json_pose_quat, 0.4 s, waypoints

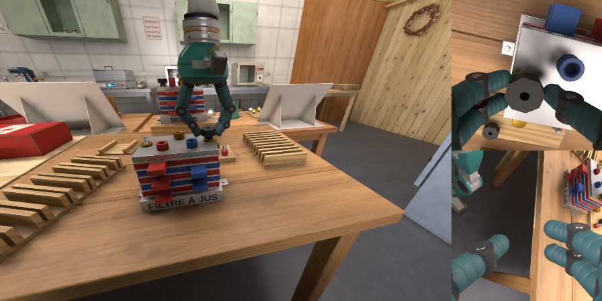R 296 -224 280, -10 73 -68, 55 61 57, 30, tips 0 -24 145, 12 23 147, -12 23 146. L 443 220 152, 0 0 -100, -76 65 0, 27, tips 0 22 145, 12 -21 147, -12 -23 147. Base. Head 28 27. Camera 189 42 253, 79 42 -45, 47 -88 0
{"right": {"position": [0.296, -0.224, 0.280], "rotation": [0.160, -0.245, -0.883, -0.367], "gripper": 0.030, "thumb": [0.000, -0.024, 0.145], "index": [0.012, 0.023, 0.147], "middle": [-0.012, 0.023, 0.146]}, "left": {"position": [0.443, 0.220, 0.152], "rotation": [0.002, -0.419, 0.908, 0.000], "gripper": 0.027, "thumb": [0.000, 0.022, 0.145], "index": [0.012, -0.021, 0.147], "middle": [-0.012, -0.023, 0.147]}, "base": [0.000, 0.000, 0.000], "head": [0.485, 0.465]}

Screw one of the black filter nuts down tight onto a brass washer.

{"right": {"position": [0.296, -0.223, 0.281]}, "left": {"position": [0.443, 0.221, 0.155], "rotation": [0.002, -0.704, 0.710, -0.001], "gripper": 0.039, "thumb": [0.000, 0.028, 0.145], "index": [0.012, -0.030, 0.146], "middle": [-0.012, -0.028, 0.146]}, "head": [0.483, 0.463]}
